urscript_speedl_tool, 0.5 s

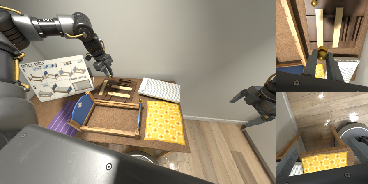R 486 395 207, 0 100 0, -8 0 -100, 110. L -186 401 480, 19 98 1, 43 -9 90, 20. Base. Camera 638, 0 77 64, 100 0 0

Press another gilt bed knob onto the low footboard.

speedl(in_tool([0.000, 0.000, 0.000, 0.00, 0.00, 0.00]), a=5) # right
rq_move(0) # right
speedl(in_tool([-0.102, -0.070, 0.012, 0.19, 0.09, 0.68]), a=5) # left
rq_move(254) # left
set_base([0.000, 0.000, 0.000])
